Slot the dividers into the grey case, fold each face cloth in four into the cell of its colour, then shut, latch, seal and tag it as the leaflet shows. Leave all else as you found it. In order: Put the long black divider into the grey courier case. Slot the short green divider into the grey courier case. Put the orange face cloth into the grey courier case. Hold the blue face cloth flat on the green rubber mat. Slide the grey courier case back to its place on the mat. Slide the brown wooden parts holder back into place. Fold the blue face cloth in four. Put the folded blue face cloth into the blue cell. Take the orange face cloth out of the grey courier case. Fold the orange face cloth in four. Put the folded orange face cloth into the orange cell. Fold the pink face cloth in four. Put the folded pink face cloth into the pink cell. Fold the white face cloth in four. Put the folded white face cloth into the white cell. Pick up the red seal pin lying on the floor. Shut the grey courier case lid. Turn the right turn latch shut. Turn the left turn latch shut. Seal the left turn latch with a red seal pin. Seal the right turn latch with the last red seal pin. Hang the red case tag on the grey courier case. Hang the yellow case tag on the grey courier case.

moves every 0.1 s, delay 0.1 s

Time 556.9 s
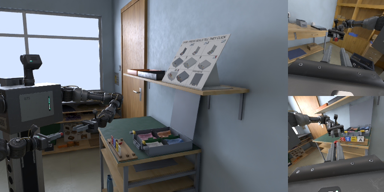C510 R392602520556500583583500444005e298581435 L406602541444501417417500556027e451581660

B568500500
B569500500
B566500500
B564500500
B559500500
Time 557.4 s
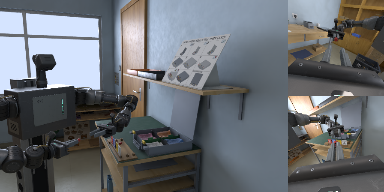C510 R422602499556500583583500444005e327581414 L436602520444501417417500556027e481581640

R499499501 B554500500
B546500500
B538500500
B529500500
B520500500
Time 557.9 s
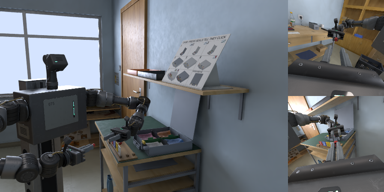C510 R441602487556500583583500444005e345581403 L455602508444501417417500556027e498581628

B510500500
B503500502
B499500509
B499500520
R501500501 B500500531
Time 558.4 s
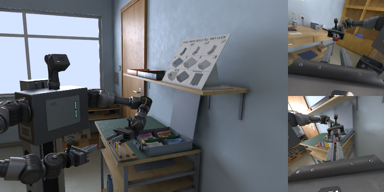C510 R444602486555500584584500445005e350581400 L458602507445501416416500555027e502581626

B500500540
B500500548
B500500555
L500499501 B500500562
R501500501500499500500 B500500569
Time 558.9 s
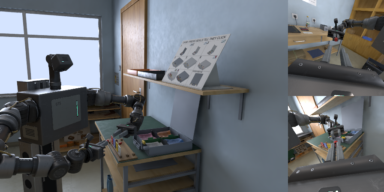C510 R455602502539500592592500461005e375581400 L465602525461501408408500539027e489581647

L500500501499499500500 B500500574
B500500577
L499500501500500500500 B500500580
B500500581
B500500581
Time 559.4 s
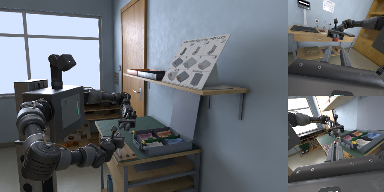C510 R468602535507500600600500493005e427581414 L470602560492500400400500508027e450581685

B500500580
B500500578
B500500573
B500500568
B500500563
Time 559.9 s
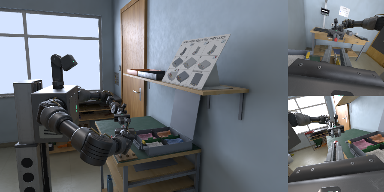C510 R470602563482500598598500518005e459581433 L465602587518500402402500482027e418581703

B500500556
B500500548
B500500539
R500500498 B500500530
L501500499 B500500520
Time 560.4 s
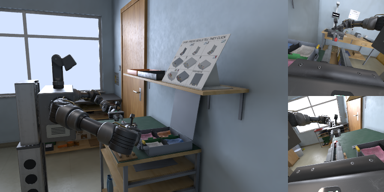C510 R467602583464500593593500536005e481581455 L458602606536500407407500464027e388581711

R500500499500501500500 B500500510
R500500499 L501500498
hold
hold
hold
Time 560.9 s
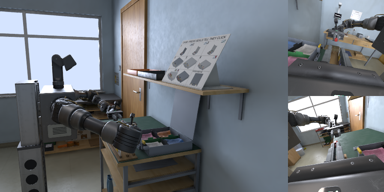C510 R466602585462500593593500538005e485581459 L457602608538500408408500462027e382581712

hold
R500500502 L501500500
R500501503 L502501500
R501502507 L503502501
R501502510 L504502501
R501502513 L506503501
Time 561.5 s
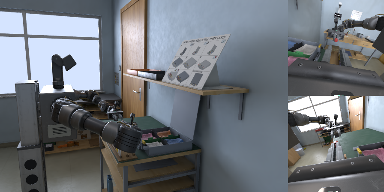C510 R466603588462500593593500538005e486582462 L458602609538500408408500462027e383581711

R502503515 L507503501
R503504517 L508504501
R502504517 L508504502
R502504517 L508504502
R502504516 L508504502
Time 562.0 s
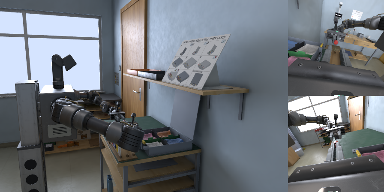C510 R467604596462500592592500538005e489585470 L462605609538500408408500462027e386582710

R502504516 L508504501
R502504516 L508504501
R502503514 L507503501
R501502512 L506502501
R501502508 L504501501
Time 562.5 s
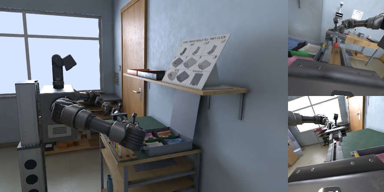C510 R468606604462500592592500538005e490587478 L466606610538500408408500462027e388584709

R501501505 L502501500
hold
L500500500
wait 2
L500500499499500500496
L501500498
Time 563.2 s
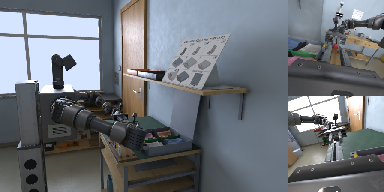C510 R468607605462500593593500538005e491588479 L466607610538500408408500462027e388584709

L502500497500500500500
L502500496
L502500494
L503500493
L503500493
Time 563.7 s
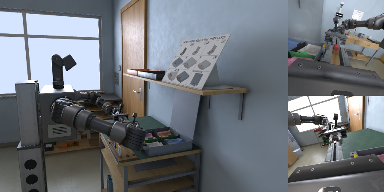C510 R468607605462500593593500538005e491588479 L467607608538500408408500462023e390585708

L503500494
L502500496
L501500498
L500500499
hold
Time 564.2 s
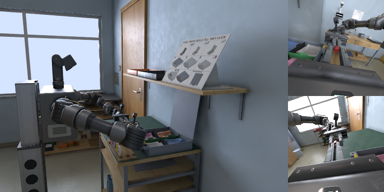C510 R468607605462500593593500538005e491588479 L469607606538500408408500462023e392585707

hold
L500499500500500500494
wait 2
L499500500500500500494
hold
L500500500500500500495
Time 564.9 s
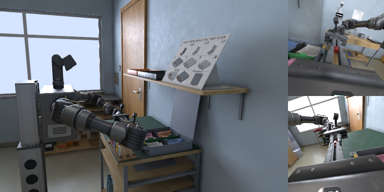C510 R468607605462500593593500538005e491588479 L468607606538500408408500462014e392585707

hold
L500500500500500500495
hold
hold
R500500500500500500515
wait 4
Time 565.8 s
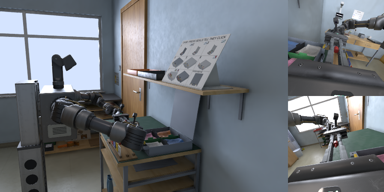C510 R468607605462500593593500538020e491588479 L468607606538500408408500462014e392585707

hold
R501500497500500500524 L499500502
R502500492 L498500504
R505500485 L496500508
R508499479e496493481 L495500511
R511498476499501502500e495490478 L494500514502500501500
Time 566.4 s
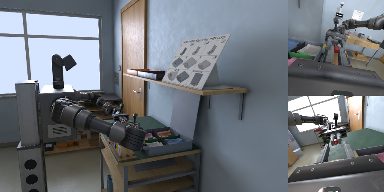C510 R470607601462500593593500538044e489586474 L467607608538500408408500462014e389585708

R512497476498501505500 L494500516505500502500
R513495480497502509500 L494500517508501503500
R514493486496503513500 L496500516511501504500
R515492489494504515500 L496500516513500505500e493470507
R515492490494504515500 L496500516514500506500
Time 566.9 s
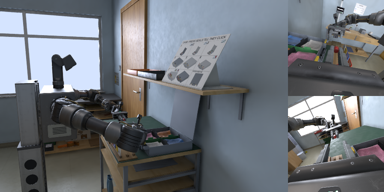C510 R476605591465500594593513535044e487584466 L465607616537511408407500462014e385578711

R514491490494504515500 L496499516514500506500
R514491491494504516500 L497500516514500506500
R515491491494504516500 L497500517514500505500
R515492490494504515500 L496500517514500505500
R514492490494504515500 L496499516514500506500
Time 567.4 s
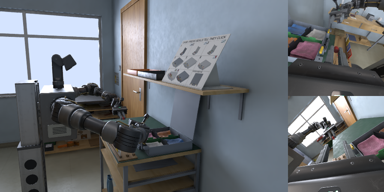C510 R485600586472502596586545524044e484580458 L463607625535539415408500462014e382561713

R514491490494505516500 L496499516514500506500
R515493491495505516500 L497501515514501506500
R516494492496505516500 L498502514514501505500
R517496493497505516500 L498502513514500505500
R518497493497505516500 L498503512514500506500
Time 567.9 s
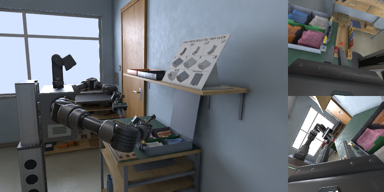C510 R493596581479504598571569512044e482578454 L461607633530562427407500463014e384550712

R518496493498505516500 L498504511514500506500
R517496494498505516500e499497497 L499503510514500505500e513476489
R518497494498506516500 L499503510514500505500
R518497494498506516500 L498503511514500506500
R518497494498505516500 L498503511514500506500
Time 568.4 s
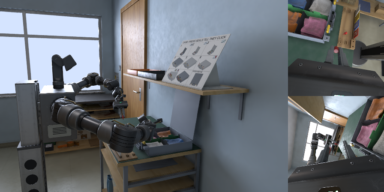C510 R501595578487504599551586503044e481578452 L460609638523579443407500462014e389541708

R517497494498505516500 L499502511514500505500
R517497494498506516500 L498503511514500505500
R518497493498506516500 L498503512514500506500
R518497493498505516500 L498502512514500506500
R518497494498505516500 L498502512514500506500
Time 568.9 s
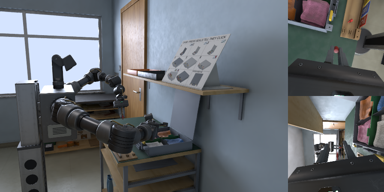C510 R511593575496505600521598496044e480577451 L459611645513593467407500462014e398529699

R517498494498506516500 L498502512514500505500
R517498494498506516500 L498502511513500505500
R515497494498505514500 L498501510512500505500
R513497495498504512500 L498501508510500504500
R510499497499503508500 L499501506508500503500
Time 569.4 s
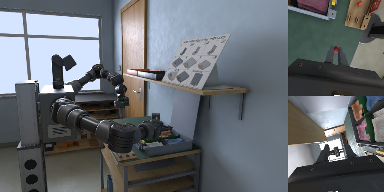C510 R520592572503509600493599491044e480576450 L458611651504599489407500462014e406523690

R505499499499502505500 L499501504505500502500e506492491
R502499500 L500500502
hold
hold
hold
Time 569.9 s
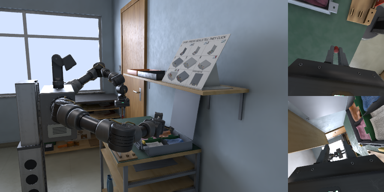C510 R522592571505511599486599490044e480576450 L458612652502600495407500462014e408521687

hold
R499500500
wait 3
R502500500501500502500
R505500500501501504500
R509501500501503507500
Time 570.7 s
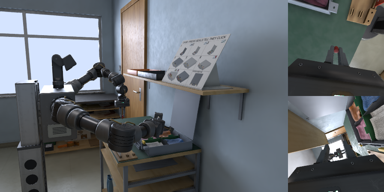C510 R522592571505510599485598491044e480576450 L458612652502600495407500462014e408521687

R513501500501505510500
R516502499502505513500
R518502499503506515500
R520502499503507516500e503502505
R521502499503507516500
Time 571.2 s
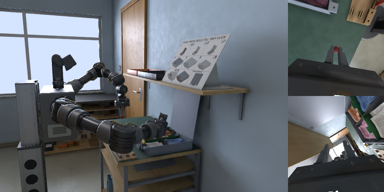C510 R530593571512509599463593496044e481578453 L458612652502600495407500462014e408521687

R521502499503506516500
R520502499503506516500
R520502498502507516500
R520503498502507516500
R520502498503507516500
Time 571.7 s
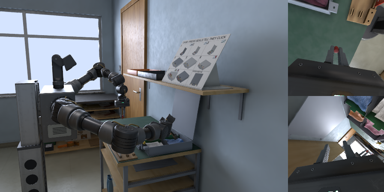C510 R540594570520509598440580505044e483579455 L458612652502600495407500462014e408521687

R519502499503506516500
R520502499502506516500
R521502499502507516500
R520503500503507516500
R520503502503507516500
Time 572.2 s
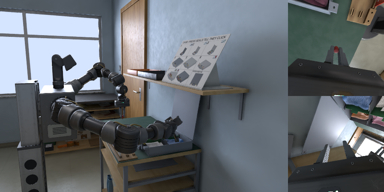C510 R551595570528512595421559516044e485581459 L458612652502600495407500462014e408521687

R522504506504507516500
R524503512505507515500
R525505515505507515500
R526505517505508515500e510502527
R526505517505508514500
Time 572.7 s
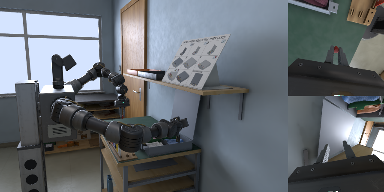C510 R563597574536514592410532530044e488583469 L458612652502600495407500462014e408521687

R525504517506508514500
R525505517506508515500
R525506516505508515500
R523504515505507513500
R519504513504506510500
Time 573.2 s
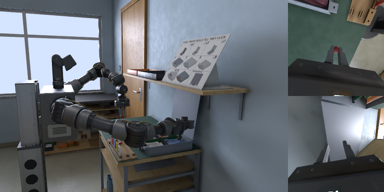C510 R576600583544516588410504544044e493585485 L458612652502600495407500462014e408521687

R513503509503504507500
R508501505502503505500
R504500502
hold
hold
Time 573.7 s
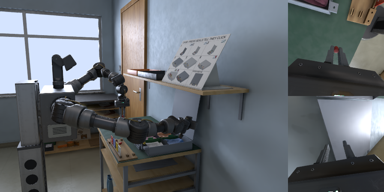C510 R583601587548517586414491550044e494584495 L458612652502600495407500462014e408521687

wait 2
R500500500
R501500502
R502500503
R502500504
R502501505
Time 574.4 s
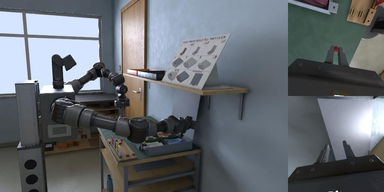C510 R583601588548517586414491550044e494584496 L458612652502600495407500462014e408521687

R503501505
R503500505
R503500505
R502501505
R502501505
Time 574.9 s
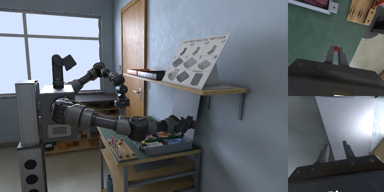C510 R585602591548517586414491550044e495584500 L458612652502600495407500462014e408521687

R502500505499500500500
R503500505
R503501505
R503502505
R503501505
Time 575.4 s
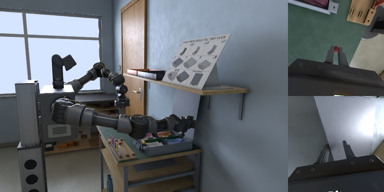C510 R586602594548518586414491550044e495583505 L458612652502600495407500462014e408521687

R503500504
R502500504
hold
hold
hold
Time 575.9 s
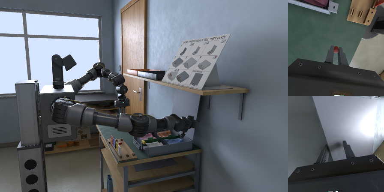C510 R587603595548518586414492550044e495582509 L458612652502600495407500462014e408521687

hold
R499500500500500499500
R498500500
R497499499500500498500
R496499498500500497500
R495500497500500497500
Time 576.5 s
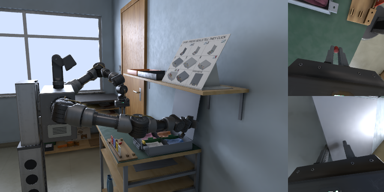C510 R586602595549517586414494550044e495583508 L458612652502600495407500462014e408521687

R494500498500499497500
R494500498500499497500
R494499498499499497500
R494498499499499497500
R494498499500499496500
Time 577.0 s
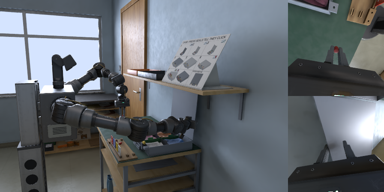C510 R583602594548515586413499549044e494585501 L458612652502600495407500462014e408521687

R494498499500499496500
R494499498500499496500
R494499498500499497500
R494499498499499497500
R494498499499499497500
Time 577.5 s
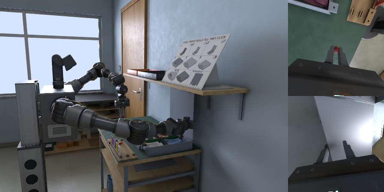C510 R581602593548512587412505548044e494587497 L458612652502600495407500462014e408521687

R495498499500499497500
R495498499500499497500
R496499499
R497500499500499498500
hold
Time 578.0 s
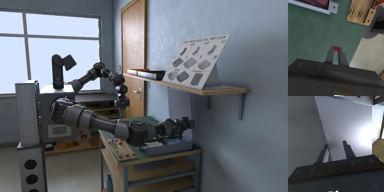C510 R579601592547510587412508547044e493588495 L458612652502600495407500462014e408521687

hold
hold
hold
R500499500
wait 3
R498499499
R497497499500500499500
